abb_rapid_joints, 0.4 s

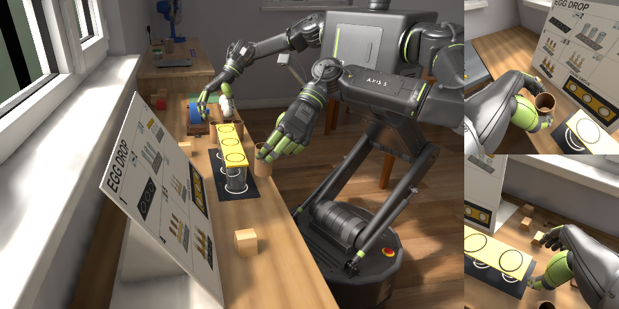R joints 48 57 -50 126 40 -77 88, 480 -191 124, 15 38 -91, 93 -36 0, 70, tips 15 4 125, 21 89 126, 4 90 125, -13 90 121, -28 91 108. L joints 73 44 -77 115 32 -85 125, 556 144 152, 39 -40 -83, -72 -70 0, 37, tips 15 -19 124, 24 -71 126, 6 -71 126, -10 -41 61, -22 -40 55. Torso joints 306. Base. Camera 971 640 482, -48 -74 -46, -84 55 -1
T_ROB_R: MoveAbsJ [47.8,56.7,-50.1,126.4,39.8,-77.5,88.5], vmax, fine, tool0;
T_ROB_R: g_MoveTo 70.3;
T_ROB_R: Set_thumb [14.9,4.1,124.6];
T_ROB_R: Set_index [21.3,89.3,125.6];
T_ROB_R: Set_middle [3.9,89.5,125.2];
T_ROB_R: Set_ring [-12.7,89.9,121.2];
T_ROB_R: Set_little [-27.9,91.3,108.3];
T_ROB_L: MoveAbsJ [72.9,43.7,-76.6,115.0,32.2,-84.5,124.8], vmax, fine, tool0;
T_ROB_L: g_MoveTo 36.7;
T_ROB_L: Set_thumb [15.1,-19.3,124.2];
T_ROB_L: Set_index [23.9,-71.0,125.6];
T_ROB_L: Set_middle [6.4,-71.1,125.5];
T_ROB_L: Set_ring [-9.6,-41.3,60.6];
T_ROB_L: Set_little [-21.6,-40.5,54.8];
Set_torso [305.7];
Set_base [0.0,0.0,0.0];

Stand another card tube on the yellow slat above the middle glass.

T_ROB_R: MoveAbsJ [33.9,80.0,-45.1,127.0,47.6,-46.1,88.2], vmax, fine, tool0;
T_ROB_R: Set_thumb [14.8,3.6,124.6];
T_ROB_R: Set_middle [3.9,89.7,125.2];
T_ROB_R: Set_ring [-12.7,90.1,121.2];
T_ROB_R: Set_little [-27.8,91.3,108.3];
T_ROB_L: MoveAbsJ [77.4,33.0,-76.1,109.2,36.8,-83.6,118.2], vmax, fine, tool0;
T_ROB_L: g_MoveTo 21.7;
T_ROB_L: Set_thumb [15.2,-24.5,124.0];
T_ROB_L: Set_index [24.0,-68.7,125.3];
T_ROB_L: Set_middle [6.4,-68.0,124.6];
T_ROB_L: Set_ring [-9.7,-41.4,60.6];
T_ROB_L: Set_little [-21.3,-40.5,54.7];
Set_base [0.1,0.2,0.0];
